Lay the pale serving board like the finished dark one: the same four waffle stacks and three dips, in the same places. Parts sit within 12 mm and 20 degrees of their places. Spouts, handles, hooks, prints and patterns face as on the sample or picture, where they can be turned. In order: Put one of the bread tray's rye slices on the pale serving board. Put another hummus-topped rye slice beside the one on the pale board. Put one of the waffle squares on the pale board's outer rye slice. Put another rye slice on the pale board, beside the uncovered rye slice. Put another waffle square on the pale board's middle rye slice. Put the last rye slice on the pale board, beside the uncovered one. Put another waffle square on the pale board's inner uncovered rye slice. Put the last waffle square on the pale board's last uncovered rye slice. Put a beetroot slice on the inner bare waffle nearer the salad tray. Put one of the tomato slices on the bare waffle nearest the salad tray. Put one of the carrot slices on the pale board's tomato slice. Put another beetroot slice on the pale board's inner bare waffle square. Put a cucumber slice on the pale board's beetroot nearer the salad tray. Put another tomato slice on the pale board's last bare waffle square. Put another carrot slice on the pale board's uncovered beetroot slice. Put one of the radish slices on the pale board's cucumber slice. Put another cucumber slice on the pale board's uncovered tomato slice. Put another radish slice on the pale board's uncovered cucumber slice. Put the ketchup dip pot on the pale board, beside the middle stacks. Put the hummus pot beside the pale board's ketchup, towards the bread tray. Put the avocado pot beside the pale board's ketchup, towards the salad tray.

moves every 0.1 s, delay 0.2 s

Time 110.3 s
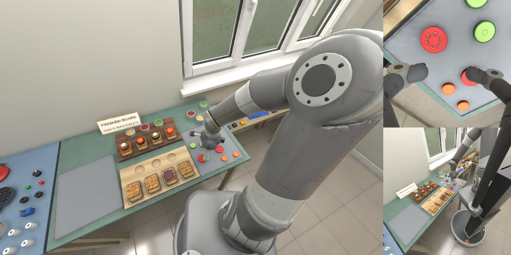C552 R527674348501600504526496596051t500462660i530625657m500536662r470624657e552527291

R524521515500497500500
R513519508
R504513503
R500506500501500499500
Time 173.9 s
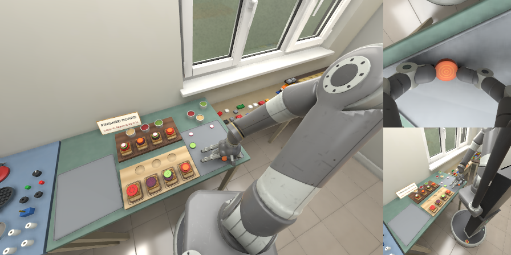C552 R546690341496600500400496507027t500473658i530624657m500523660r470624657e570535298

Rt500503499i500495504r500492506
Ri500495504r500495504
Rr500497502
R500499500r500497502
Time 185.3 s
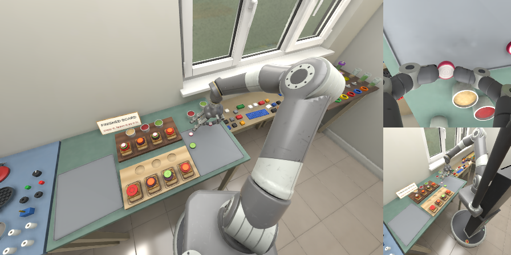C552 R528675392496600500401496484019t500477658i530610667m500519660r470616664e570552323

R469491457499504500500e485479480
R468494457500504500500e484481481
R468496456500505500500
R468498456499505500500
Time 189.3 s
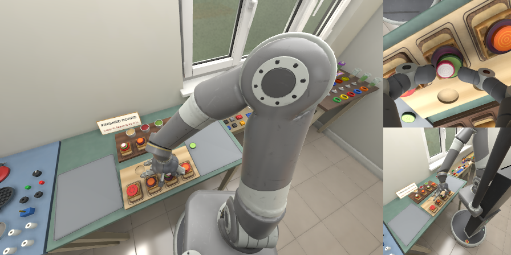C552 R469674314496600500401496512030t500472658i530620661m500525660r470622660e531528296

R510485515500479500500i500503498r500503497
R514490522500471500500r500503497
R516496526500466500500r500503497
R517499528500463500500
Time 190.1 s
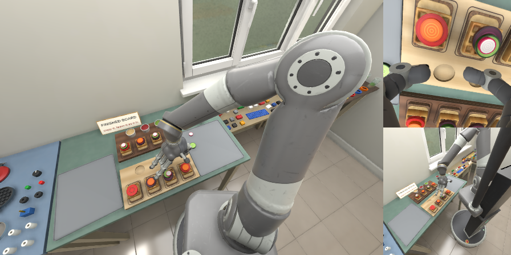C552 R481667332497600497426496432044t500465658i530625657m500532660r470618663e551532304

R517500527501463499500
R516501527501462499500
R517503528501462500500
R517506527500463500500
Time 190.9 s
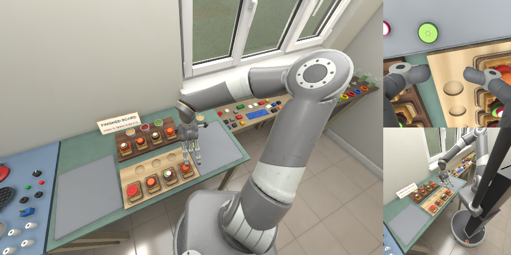C552 R496670354501600496525496403044t500465658i530625657m500532660r470619662e567545317

R509531515501480500500
R504525507501489500500
R501515502501496500500
R501507500
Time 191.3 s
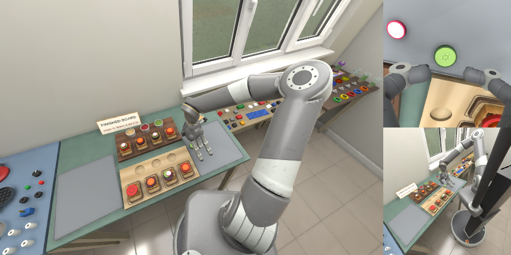C552 R501682362502600497560496420044t500465658i530625657m500532660r470619662e571555326

hold
hold
hold
hold
R500506499
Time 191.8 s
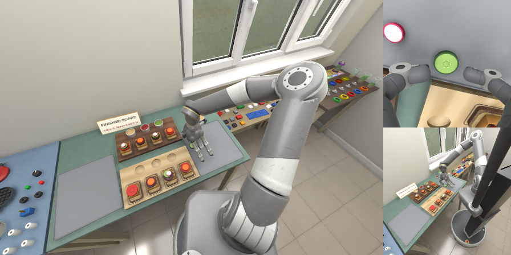C552 R501685363502600498562497421044t500465658i530625657m500532660r470619662e570557328

R500513499
R499514499
R500510500
R500505500
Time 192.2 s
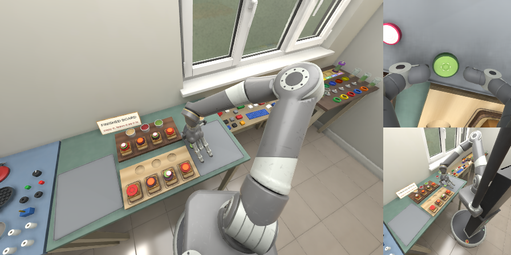C552 R501689362502600498562497421044t500465658i530625657m500532660r470619662e570559330

R500502500
hold
hold
Rt500506500m500496500
Rm500495500
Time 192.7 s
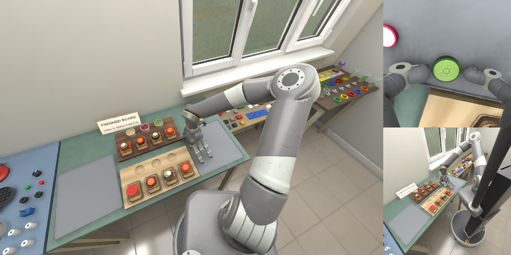C552 R501690362502600498562497421044t500465658i530625657m500532660r470619662e569560331

Rt500506500m500495500
Rt500504500m500495500
Rt500503500m500495500
Rt500498500m500499500
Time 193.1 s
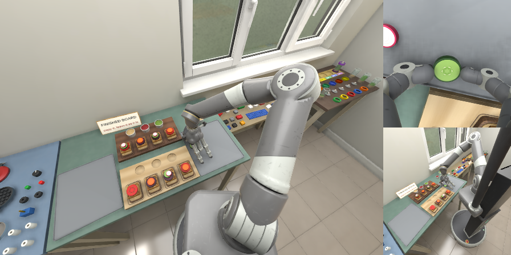C552 R501690362502600498562497421034t500471658i530625657m500528660r470619662e569560331

Rt500500499i500499501m500497498r500505496
Rt500502498i500495504m500494497r500501499
Rt500504498i500491508m500493497r500496503
Rr500492506
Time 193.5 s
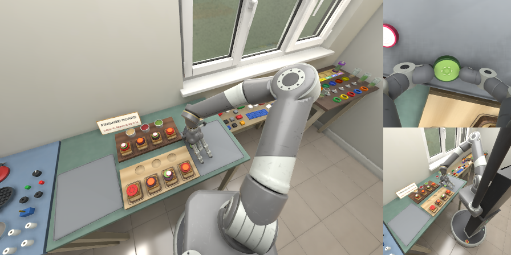C552 R501690362502600498562497421032t500470658i530623658m500526660r470620661e569560331

Rt500505498i500492506m500492497r500493505
Rt500505499i500492506r500496503
Ri500492506m500495499r500497502
Rt500504499i500492505
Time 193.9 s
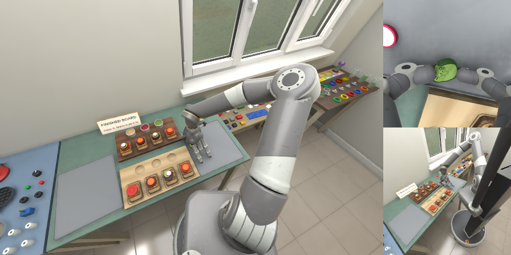C552 R501690362502600497562497421026t500473657i530614666m500522659r470611668e569560331

Rt500504499i500495503m500495499r500497502
R500500500t500503500i500497502r500496502
Rt500502500i500495503m500497499
R500500501t500501500i500496502m500498499r500499501
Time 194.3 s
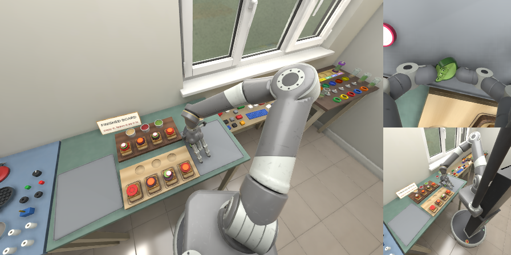C552 R501690362502600497562496421024t500475657i530610669m500522659r470610669e569560331

R500499501i500501499m500499500r500498501
Rt500500501r500501499
R500499500i500503498m500499500r500507494
R500498500i500505496m500499499r500511492
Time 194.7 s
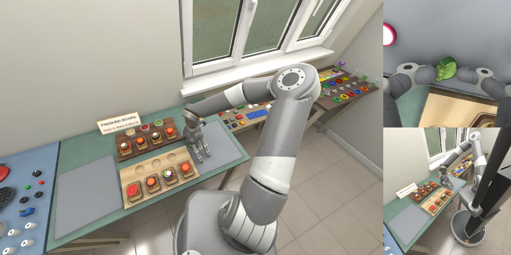C552 R501690362502600497562497421025t500474657i530609669m500522660r470608670e569559330

Ri500506495r500512491
R501499500i500507495m500499500r500511492
Rt500501499i500506496r500507494
Ri500505497
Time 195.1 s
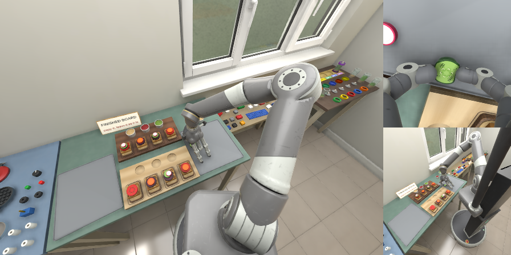C552 R501689363502600498562497421025t500474658i530615664m500522660r470616664e570559330

Ri500503498r500504497
Rt500502499i500502498m500498499r500501499
R500501500t500503499m500495498r500497502
Rt500504498i500495504m500494497r500494505
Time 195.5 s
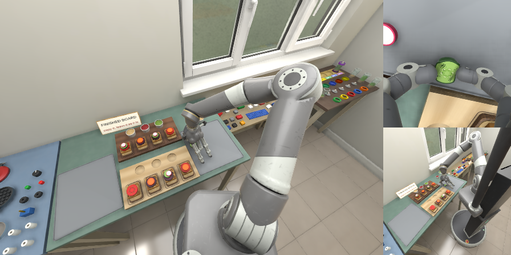C552 R501689363502600498562497421025t500474658i530621661m500522660r470622659e570559330

R500501500i500494505r500494505
Rt500504499i500494504r500495503
Ri500495503m500496499r500496503
Ri500496502r500497502
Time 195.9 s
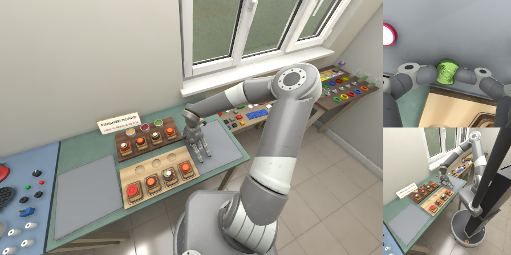C552 R501689363502600498562497421020t500476657i530613667m500520659r470612667e570559330

Ri500494504
Rt500502500i500494504m500497500r500501499
Rt500501499i500497502m500499500r500503498
Ri500502498r500504497
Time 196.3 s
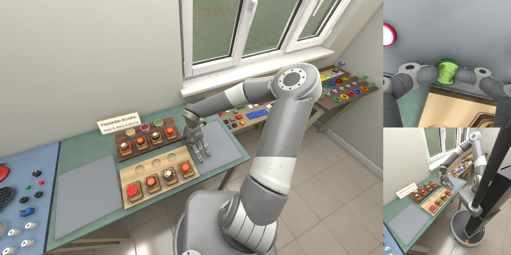C552 R501689362502600498562497421020t500477657i530607670m500520660r470609669e570559330

R499499500i500505496m500499500r500505496
R500498500t500501500i500507495m500499500r500506495
R500497500i500508495r500509493
R500496500t500500501i500507495r500510492
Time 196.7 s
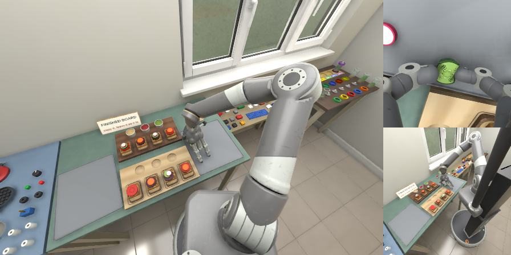C552 R501689362502600498562497421021t500477657i530609668m500520660r470611668e569559330

R500495500i500505496r500509493
R500492500i500504497
R500487499i500504497m500499499r500505495
R500476499t500501499
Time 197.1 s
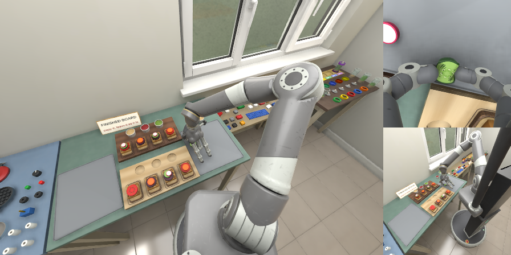C552 R501687362502600498562497421022t500476658i530617663m500521661r470618663e570558329

R498466498500501500500i500502498r500502498e504485484
R489463489500508500500
R478465479499517500500i500504497r500505495
R468474471499523500500
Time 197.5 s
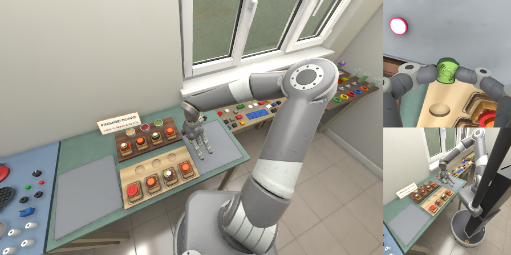C552 R500675362502600498560498420022t500476658i530619662m500521660r470618663e571553324

R463484466500527500500
R461493465500529500500
R460497463499529500500
R460499463499529500500i500499500
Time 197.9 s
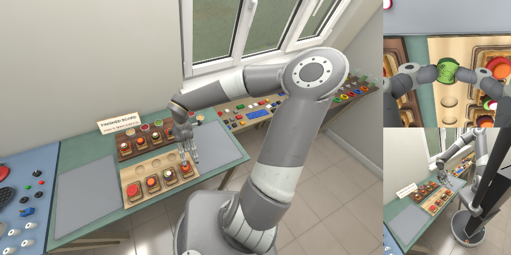C552 R483665347501600498521498402022t500476658i530623659m500521660r470618663e560542317

R461500463500529501500
R461500463500529501500
R460500463499529501500
R460500464499529501500e466498497
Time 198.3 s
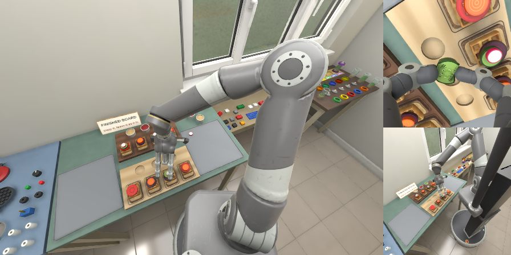C552 R468665332500600498482498402022t500476658i530621659m500521660r470617663e548539316

R460500464500529500500e465498496
R460500463500529500500
R460500463500529501500
R461501464500529501500
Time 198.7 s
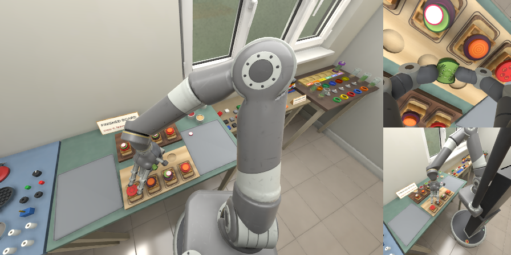C552 R448665315499600498437498423022t500476658i530622659m500521660r470617663e528537313

R462503465499528501500
R467508469499524501500
R475513476500519501500
R486514486500512501500
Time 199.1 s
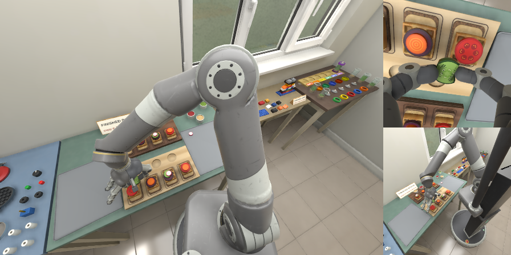C552 R431667300498600499411498455022t500476658i530622659m500521660r470617663e511538309

R494512494500505501500
R499507499
hold
hold
